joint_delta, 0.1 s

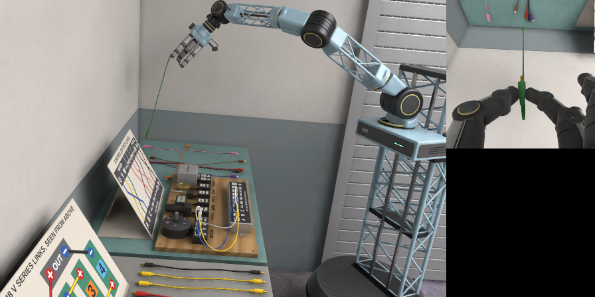R joints 11 55 -64 58 -106 -59 46, 886 -568 1352, 59 -25 -77, 39 92 1, 6, tips 0 -14 175, 30 95 176, 0 15 178, -30 94 176. Torso joints 624. Base. Camera 1528 1372 1612, -40 -86 -32, -92 39 8

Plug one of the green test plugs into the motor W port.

R500500500501500500499494t500522489i500500500m500464480r500500500 B500500500
